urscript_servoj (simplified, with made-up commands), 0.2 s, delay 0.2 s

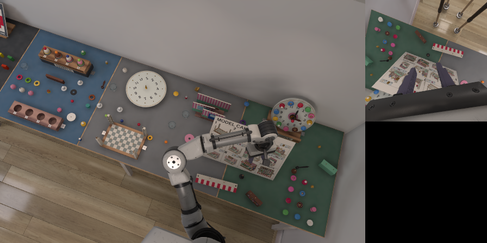R joints -47 111 74 102 -129 -99 -97, 649 -96 335, -20 -13 -97, -57 82 0, 47. Torso joints 651. Base. Camera 217 131 1643, 34 9 -94, 35 -94 3
servoj([-0.8289, 1.9438, 1.2836, 1.7800, -2.2444, -1.7330, -1.6909])
rq_move(145)
set_torso([0.651])
set_base([0.000, 0.000, 0.0000])

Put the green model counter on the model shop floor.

servoj([-0.8313, 1.9435, 1.2819, 1.7815, -2.2450, -1.7331, -1.6904])
set_base([0.016, -0.057, 0.0020])
